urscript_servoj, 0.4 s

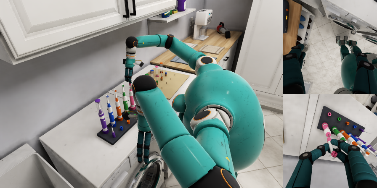R joints 103 69 -66 100 -75 88 142, 494 -173 244, 12 18 -98, -10 98 17, 0, tips 0 -8 145, 12 10 147, -12 1 143. L joints 69 112 -20 136 -49 100 -34, 246 312 277, 0 1 -100, 0 -100 -1, 126, tips 0 75 145, 12 -74 147, -12 -74 147. Torso joints 465. Base. Camera 120 717 772, 27 -79 -55, -96 -27 -7
servoj([1.8012, 1.1992, -1.1458, 1.7488, -1.3075, 1.5395, 2.4748]) # right
rq_move(255) # right
set_thumb([0.000, -0.008, 0.145]) # right
set_index([0.012, 0.010, 0.147]) # right
set_middle([-0.012, 0.001, 0.143]) # right
servoj([1.2103, 1.9542, -0.3426, 2.3701, -0.8632, 1.7436, -0.5970]) # left
rq_move(0) # left
set_thumb([0.000, 0.075, 0.145]) # left
set_index([0.012, -0.074, 0.147]) # left
set_middle([-0.012, -0.074, 0.147]) # left
set_torso([0.465])
set_base([0.000, 0.000, 0.0000])

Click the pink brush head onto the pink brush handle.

servoj([1.7951, 1.1868, -1.1635, 1.7817, -1.3508, 1.5261, 2.5147]) # right
set_thumb([0.000, 0.000, 0.141]) # right
set_index([0.012, -0.005, 0.140]) # right
set_middle([-0.012, -0.002, 0.142]) # right
servoj([1.2107, 1.9528, -0.3420, 2.3702, -0.8633, 1.7444, -0.5957]) # left
set_base([0.000, 0.000, 0.0001])
